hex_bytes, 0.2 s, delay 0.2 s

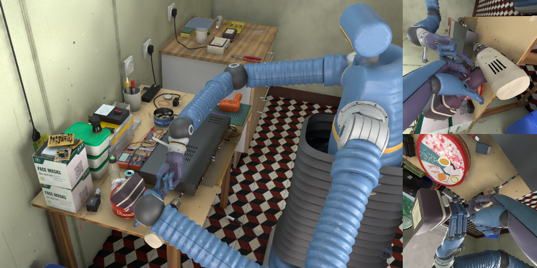R -119 922 953, -34 4 -94, 18 98 -2, 0, tips 35 89 107, 30 119 142, 5 31 68, -9 29 61. L -172 991 897, -47 85 23, -34 6 -94, 37, tips 15 -16 145, 23 -72 143, 6 -63 143, -10 -68 138. Camera 1071, 2 59 81, 100 -3 0

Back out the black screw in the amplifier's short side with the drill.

7FF800801800800800FFF8008008008008008008008008008008008008007F57FC800800800CED800800800800800800800800800800800800
